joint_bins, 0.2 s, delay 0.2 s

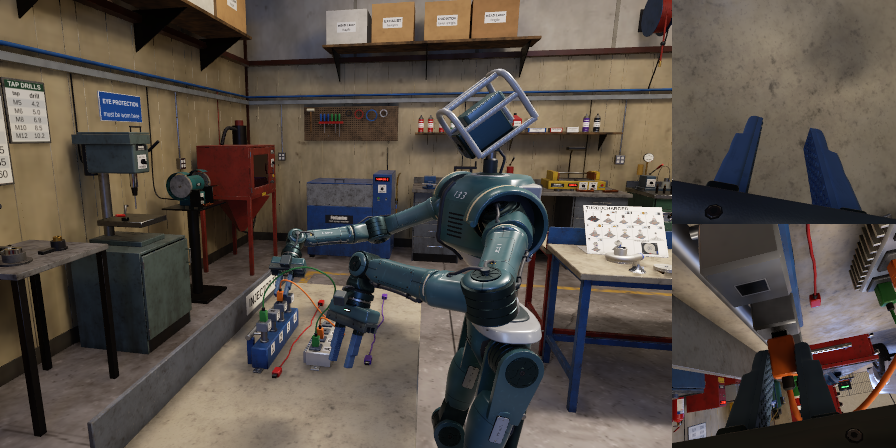R joints 62 20 -57 50 -78 65 -70, 625 -63 152, 13 76 -63, -99 16 -1, 19. L joints 58 67 -70 120 -127 91 -80, 425 344 153, 25 28 -93, 75 -66 1, 35. Torso joints 495. Base. Camera 401 1220 628, 4 -98 -20, -100 -4 0

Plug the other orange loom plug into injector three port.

127 127 128 126 128 128 126 0 128 128 128 128 128 128 128 81 128 128 128 128
